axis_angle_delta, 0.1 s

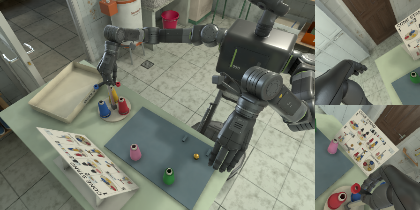R 473 -510 234, 2 2 -100, 98 17 2, 8, tips 14 35 125, 24 57 127, 6 58 125, -10 43 56, -22 41 51. L 603 71 380, 0 0 -100, -100 0 0, 96, tips 15 12 123, 21 -106 124, 4 -106 125, -13 -107 122, -28 -104 102. Camera 938 78 941, -51 -36 -78, -56 83 -1

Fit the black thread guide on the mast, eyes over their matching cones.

right position: 0.0 0.1 0.2; rotation: 0.13 0.15 0.98 0.3; gripper: 1.0; thumb: 0.0 -0.1 0.0; index: 0.0 0.2 0.0; middle: 0.0 0.2 0.0; ring: 0.0 0.0 0.0; little: 0.0 0.0 0.0
left position: 0.0 0.0 0.0
